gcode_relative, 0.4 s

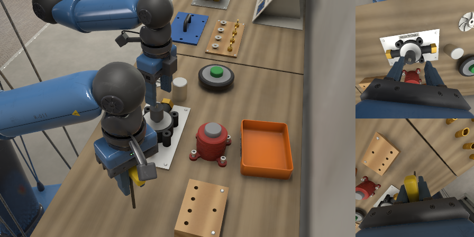R 476 -129 159, 0 0 -100, -52 -86 0, 22. L 408 155 131, 1 0 -100, 22 98 0, 54. Base. Camera 692 -474 711, -25 67 -70, 93 36 2

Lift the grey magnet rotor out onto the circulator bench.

T1 G91 G1 X0.0 Y0.0 Z0.0 A0.0 B0.0 C0.0 S0.0
T2 G91 G1 X0.0 Y-12.2 Z-3.9 A0.2 B0.2 C0.1 S53.9
